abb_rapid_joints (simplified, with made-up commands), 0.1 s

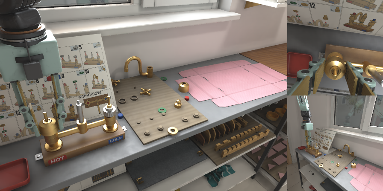R joints -47 54 92 0 34 46, 615 618 899, 0 0 -100, 0 -100 0, 47. Torso joints 231. Camera 109 617 1303, 71 -42 -56, -48 -87 5
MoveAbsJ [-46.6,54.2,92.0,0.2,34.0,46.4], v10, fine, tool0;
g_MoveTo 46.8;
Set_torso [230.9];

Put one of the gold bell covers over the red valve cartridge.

g_MoveTo 61.8;
